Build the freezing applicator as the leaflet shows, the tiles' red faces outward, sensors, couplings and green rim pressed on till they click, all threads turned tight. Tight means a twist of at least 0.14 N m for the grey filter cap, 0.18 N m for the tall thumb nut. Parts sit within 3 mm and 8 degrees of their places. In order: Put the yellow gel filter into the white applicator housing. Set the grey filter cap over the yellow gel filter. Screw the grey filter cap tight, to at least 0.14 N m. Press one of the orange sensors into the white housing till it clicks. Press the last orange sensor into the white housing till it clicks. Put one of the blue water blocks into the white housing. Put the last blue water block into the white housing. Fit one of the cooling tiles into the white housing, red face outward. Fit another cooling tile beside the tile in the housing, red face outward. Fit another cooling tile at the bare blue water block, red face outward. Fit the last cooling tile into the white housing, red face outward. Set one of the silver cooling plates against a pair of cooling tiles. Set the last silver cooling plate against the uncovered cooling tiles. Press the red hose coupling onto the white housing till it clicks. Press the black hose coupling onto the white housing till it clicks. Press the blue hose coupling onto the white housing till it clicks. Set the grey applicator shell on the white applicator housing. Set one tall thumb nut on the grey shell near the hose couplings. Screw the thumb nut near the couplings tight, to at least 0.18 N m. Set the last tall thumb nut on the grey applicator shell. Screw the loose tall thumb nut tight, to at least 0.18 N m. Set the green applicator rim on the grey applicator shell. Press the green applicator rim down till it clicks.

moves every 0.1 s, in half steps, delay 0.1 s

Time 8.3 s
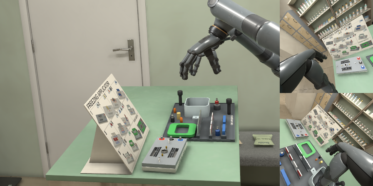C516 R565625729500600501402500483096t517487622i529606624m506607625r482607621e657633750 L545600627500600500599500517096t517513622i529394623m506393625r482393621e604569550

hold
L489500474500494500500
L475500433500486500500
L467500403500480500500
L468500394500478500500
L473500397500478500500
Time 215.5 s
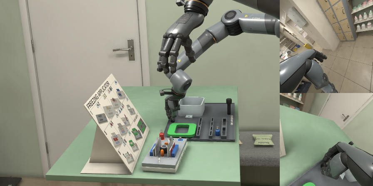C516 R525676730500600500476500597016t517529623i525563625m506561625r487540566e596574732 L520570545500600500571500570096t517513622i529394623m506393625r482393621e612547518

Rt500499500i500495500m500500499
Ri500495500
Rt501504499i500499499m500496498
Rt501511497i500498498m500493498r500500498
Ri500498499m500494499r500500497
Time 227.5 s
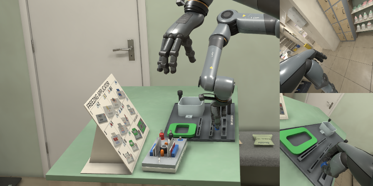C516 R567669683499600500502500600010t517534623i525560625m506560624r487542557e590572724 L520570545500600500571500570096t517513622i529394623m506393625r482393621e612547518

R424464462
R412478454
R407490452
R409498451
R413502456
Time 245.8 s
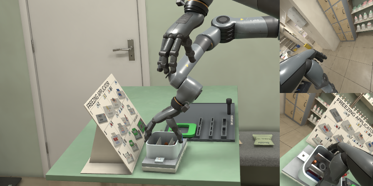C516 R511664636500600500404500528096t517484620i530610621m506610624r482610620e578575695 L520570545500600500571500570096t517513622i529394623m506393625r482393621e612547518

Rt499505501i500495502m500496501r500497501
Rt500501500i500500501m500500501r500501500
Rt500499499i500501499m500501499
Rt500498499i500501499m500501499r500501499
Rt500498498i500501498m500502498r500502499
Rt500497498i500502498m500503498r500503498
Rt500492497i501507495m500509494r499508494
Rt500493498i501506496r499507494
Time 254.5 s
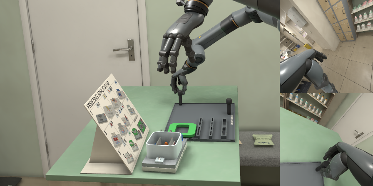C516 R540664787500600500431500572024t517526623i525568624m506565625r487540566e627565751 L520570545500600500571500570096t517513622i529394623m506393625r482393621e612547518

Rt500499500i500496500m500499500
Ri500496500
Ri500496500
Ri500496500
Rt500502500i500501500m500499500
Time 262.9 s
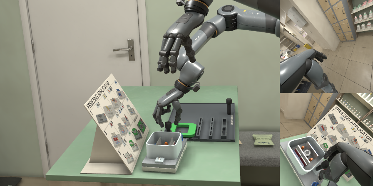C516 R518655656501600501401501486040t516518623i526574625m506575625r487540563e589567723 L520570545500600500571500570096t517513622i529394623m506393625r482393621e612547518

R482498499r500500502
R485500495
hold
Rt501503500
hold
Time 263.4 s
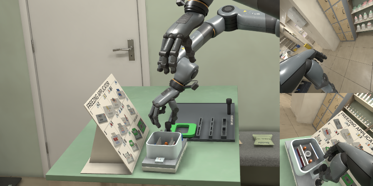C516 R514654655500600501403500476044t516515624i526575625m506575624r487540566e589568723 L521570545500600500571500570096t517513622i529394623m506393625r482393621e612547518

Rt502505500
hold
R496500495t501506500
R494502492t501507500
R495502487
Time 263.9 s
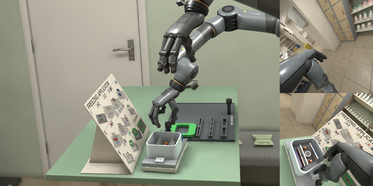C516 R514654655500600501403500476044t516515624i526575625m506575624r487540566e589568722 L521570545500600500571500570096t517513622i529394623m506393625r482393621e612547518

R494502485t502509499 L499502498
R492500486t502510499
R490500487t502511499
R488500487t502512499
R488500492
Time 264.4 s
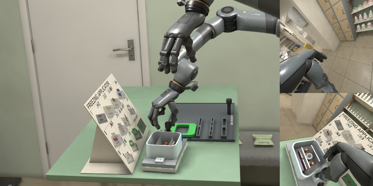C516 R513654652500600500403500476043t518516624i526575625m506575624r487540566e588569720 L521570545500600500571500570096t517513622i529394623m506393625r482393621e612547518

R487500499t500510498 L496500502
R486500502t499505499
R487500501t498502499e494500490
R488500503t497499500e498498494
R489500505t497497500e499502498
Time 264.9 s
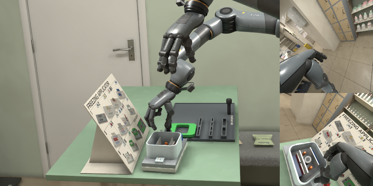C516 R510654650500600500403500476032t519526622i526575625m506575624r487540566e586569718 L520570545500600500571500570096t517513622i529394623m506393625r482393621e612547518

R490502506t497495501e499502498
R490502508t497494501
R492502512t497493501
R493502514t496493500
R494502518t496493500
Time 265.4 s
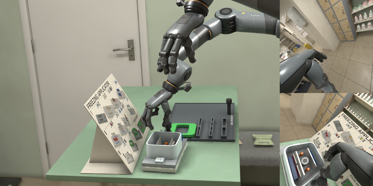C516 R507654652500600500403500476035t518523623i526575625m506575624r487540566e586570717 L520570545500600500571500570096t517513622i529394623m506393625r482393621e612547518

R499502518t496492500
R501502519t496491501
R505504517
R509504516t496490501
R512504514t497489501
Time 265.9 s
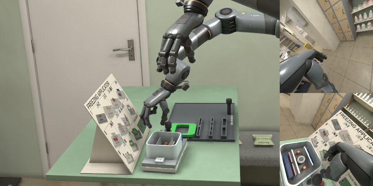C516 R505654655500600500403500477036t516522623i526575625m506575624r487540566e586570718 L520570545500600500571500570096t517513622i529394623m506393625r482393621e612547518

R513504512t499489501
R516504508t501489500
R517502504t502491500 L504500498
R513498499t503495500 L503500497
R512498497t504499500
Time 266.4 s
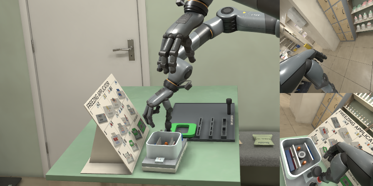C516 R509655658500600500403500476047t513511623i526575625m506575624r487540566e588569721 L520570546500600500571500570096t517513622i529394623m506393625r482393621e612547518

R512500497t504502500
R512500497t504504500
R511498495t504505500
R510498492t504506500
R508498488t504506500
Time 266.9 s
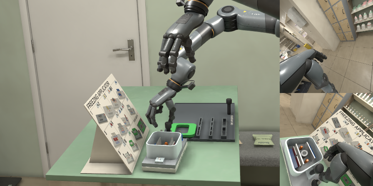C516 R511655658500600500403500476045t516513623i526575625m506575624r487540566e589568723 L520570545500600500571500570096t517513622i529394623m506393625r482393621e612547518

R507498486
R505500485t504507500
R503500486t504508500
R502498488
Rt504509500
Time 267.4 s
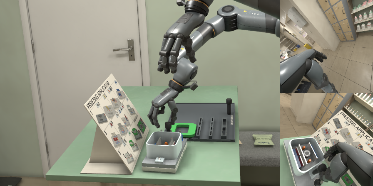C516 R513655656500600501403500476044t516514624i526575625m506575624r487540566e589568722 L521570545500600500571500570096t517513622i529394623m506393625r482393621e612547518

Rt504510500
Rt503510500
Rt503511499
R495500498t503511499 L498500501
R494500496t503512499
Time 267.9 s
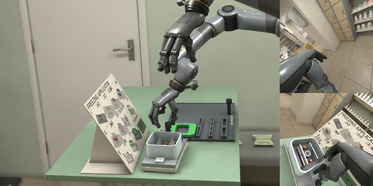C516 R514654656500600501403500476043t517515624i526575625m506575624r487540566e589568722 L521570545500600500571500570096t517513622i529394623m506393625r482393621e612547518

R494500492
R495500487t502513498
R494500485
R492500486t502513498
R488498487
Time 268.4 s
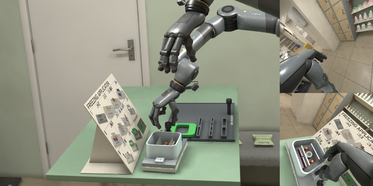C516 R514655653500600500403500476041t518518624i526575625m506575624r487540566e588568721 L521570545500600500571500570096t517513622i529394623m506393625r482393621e612547518

R487498490 L496502500
R486498493t499510498
R486500497t498507498
R487500499t497502499
R487500501t496499500
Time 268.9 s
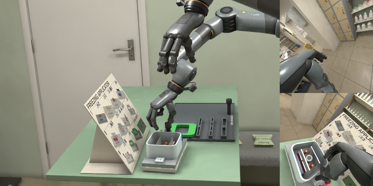C516 R511655651500600500403500476030t520528622i526575625m506575624r487540566e587569719 L520570545500600500571500570096t517513622i529394623m506393625r482393621e612547518

R487500501t496496501
R488502503t496494501
R489502505t496493501
R489502509t496493501
R490502513t496493501
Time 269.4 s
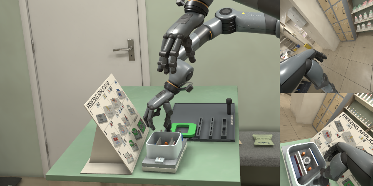C516 R508654650500600500403500476035t518524623i526575625m506575624r487540566e586570717 L520570545500600500571500570096t517513622i529394623m506393625r482393621e612547518

R491502515t496493500
R494502518t496493500
R499504518t496492500
R501504519
R503504518t496490501
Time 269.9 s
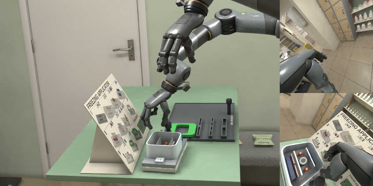C516 R506654653500600500403500477036t518523623i526575625m506575624r487540566e586570717 L520570545500600500571500570096t517513622i529394623m506393625r482393621e612547518

R506504519t496489501
R509504518t496488501
R512504514t497488501
R515504511t499488500
R516502507t502490500 L504498498
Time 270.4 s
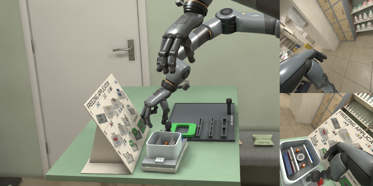C516 R506654657500600500403500477041t512518624i526575625m506575624r487540566e587570720 L520570546500600500571500570096t517513622i529394623m506393625r482393621e612547518

R514500503t503494500
R513500499t504498500 L503500497
R511500500t504501500
R512498497t504503500
R511498495t504505500 L500500500
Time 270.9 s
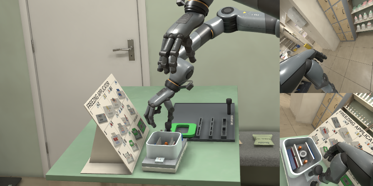C516 R510655658500600500403500476048t515511623i526575625m506575624r487540566e589570722 L521570545500600500571500570096t517513622i529394623m506393625r482393621e612547518

R510498494t503506500
R511500491t503506500
R508500488t504506500
R505498487t504506500
R505498485t504507500
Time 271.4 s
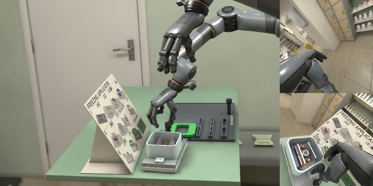C516 R512655657500600501403500476044t515514623i526575625m506575624r487540566e589569723 L521570545500600500571500570096t517513622i529394623m506393625r482393621e612547518

R503498486t505508500
Rt505509500
Rt505510500
hold
R496500495t503511499
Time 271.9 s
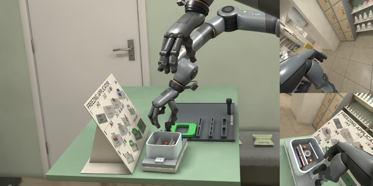C516 R513655656500600501403500476044t518515624i526575625m506575624r487540566e589568722 L521570545500600500571500570096t517513622i529394623m506393625r482393621e612547518

Rt502512499 L496502502
R495500498
Rt502513499
R494500496
R494500492t501513498
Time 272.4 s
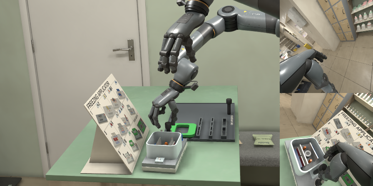C516 R514655656500600501403500476043t518516624i526575625m506575624r487540566e589568722 L521570545500600500571500570096t517513622i529394623m506393625r482393621e612547518

R495500487t501514498
R492500486
R490500487
R489500489t501514497
R486500493
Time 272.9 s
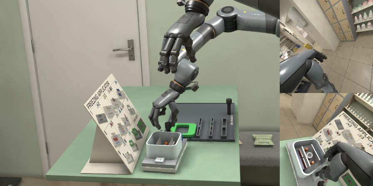C516 R514655652500600500403500476040t519519624i526575625m506575624r487540566e588569721 L521570545500600500571500570096t517513622i529394623m506393625r482393621e612547518

R484498493t499511498
R486498497t498507499
R487500499t497500500
R489502500t497496501
R490500502t497493501
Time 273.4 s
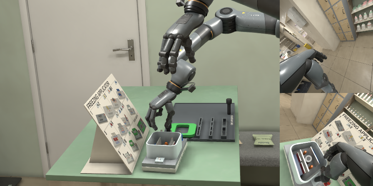C516 R510655650500600500403500476029t519529622i526575625m506575624r487540566e586570718 L520570545500600500571500570096t517513622i529394623m506393625r482393621e612547518

R489500505t497492501
R488502507t497492501
R487502510t496493501
R488502513t496493500
R492502516t495494500
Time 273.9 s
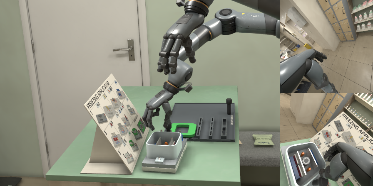C516 R507654651500600500403500476037t519522623i526575625m506575624r487540566e586571717 L520570545500600500571500570096t517513622i529394623m506393625r482393621e612547518

R494502518t495493500
R497502519t494492500
R501502519
R504504520t495491500
R508504519t496489501
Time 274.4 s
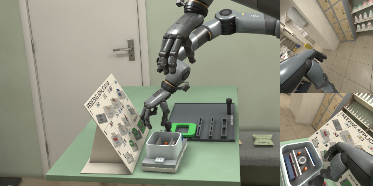C516 R506654654500600500403500477036t516523623i526575625m506575624r487540566e586571718 L520570545500600500571500570096t517513622i529394623m506393625r482393621e612547518

R511504517
R512504513t499488501
R515504509t501489501
R515502505t503492500 L503498497
R513500501t504496500
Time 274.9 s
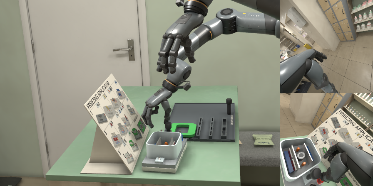C516 R508655658500600500403500477046t512512624i526575625m506575624r487540566e588571721 L520570546500600500571500570096t517513622i529394623m506393625r482393621e612547518

R513498499t504500500
R511498500t504502500
R512500497t504504500 L502500499
R511500495t504505500
R511498491t504506500
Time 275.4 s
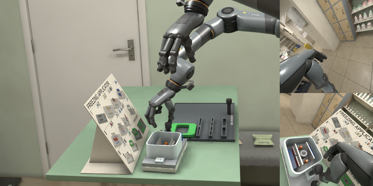C516 R511655658500600500403500476046t515512623i526575625m506575624r487540566e589570723 L520570545500600500571500570096t517513622i529394623m506393625r482393621e612547518

R511498489t504506500
R508498488t504506500 L499500498
R504498488t505507500
R502498484
R500498485t505508500
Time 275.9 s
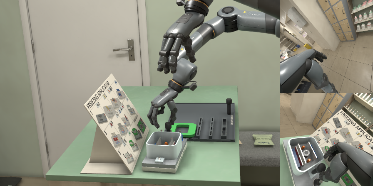C516 R513655657500600501403500476044t516514624i526575625m506575624r487540566e589569723 L521570545500600500571500570096t517513622i529394623m506393625r482393621e612547518

R500498489t505509500
Rt504510500
Rt503511499
Rt502511499 L496502502
Rt502511499
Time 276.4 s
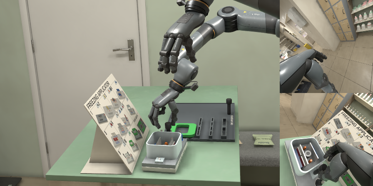C516 R514655655500600501403500476044t518515624i526575625m506575624r487540566e589569722 L521570545500600500571500570096t517513622i529394623m506393625r482393621e612547518

Rt501512499
hold
R494500492t501513498
R494500490t501513498e493492488
R493498488e494496490
R488498487t501513498e494500490
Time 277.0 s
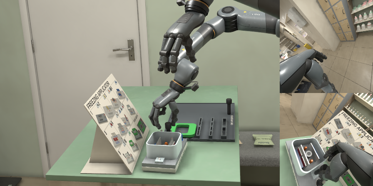C516 R514655654500600500403500476042t518517624i526575625m506575624r487540566e588568721 L521570545500600500571500570096t517513622i529394623m506393625r482393621e612547518

R488500487 L497502499
R487498490t500513498
R484498493t499511498
R484498498t498508498
R487500499t497502499
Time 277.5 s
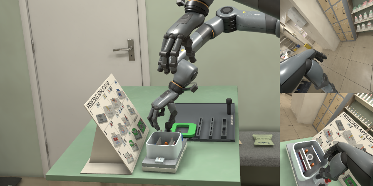C516 R512655651500600500403500476032t520526623i526575625m506575624r487540566e587569719 L521570545500600500571500570096t517513622i529394623m506393625r482393621e612547518

R487502501t496498500
R488500503t497495501
R489500505t497493501
R488500507t497493501
R489502509t497492501
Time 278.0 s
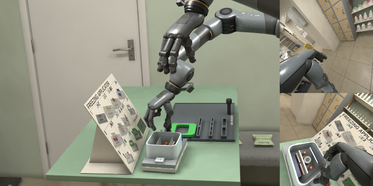C516 R509655650500600500403500476032t518526622i526575625m506575624r487540566e586570717 L520570545500600500571500570096t517513622i529394623m506393625r482393621e612547518

R490502513t497492501
R493502516t497493501
R494502518t496492501
R499504518
R501504519t496491500
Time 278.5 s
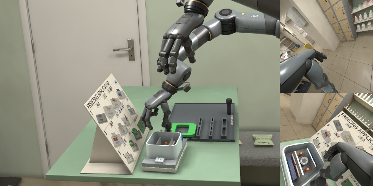C516 R506654652500600500403500477036t518522623i526575625m506575624r487540566e586571717 L520570545500600500571500570096t517513622i529394623m506393625r482393621e612547518

R504504520t495490500
R506504519t495489500
R509504518t496488501
R514504514t498488501
R515504509t500489501
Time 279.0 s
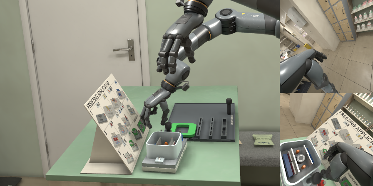C516 R506655656500600500403500477038t514521623i526575625m506575624r487540566e587571720 L520570545500600500571500570096t517513622i529394623m506393625r482393621e612547518

R514502503t502491500 L503498497
R513500501t504496500
R513498499t504499500
R511498500t504502500
R512500497t504504500 L502500499
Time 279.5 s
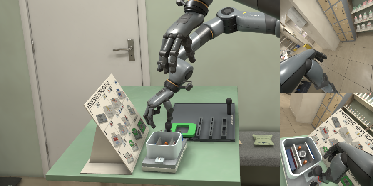C516 R509655658500600500403500476048t514510624i526575625m506575624r487540566e589570722 L520570545500600500571500570096t517513622i529394623m506393625r482393621e612547518

R513500495t504505500 L502500499
R510498494t504506500
R509498490t504506500
R507498486t504506500
R505498485t504506500
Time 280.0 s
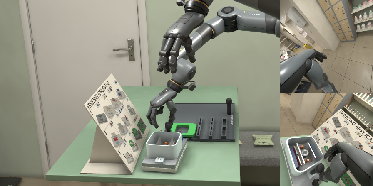C516 R512655658500600501403500476044t515514624i526575625m506575624r487540566e589569723 L521570545500600500571500570096t517513622i529394623m506393625r482393621e612547518

R503498486t505507500
R501498487t505508500
Rt505509500
Rt504510499
Rt503511499
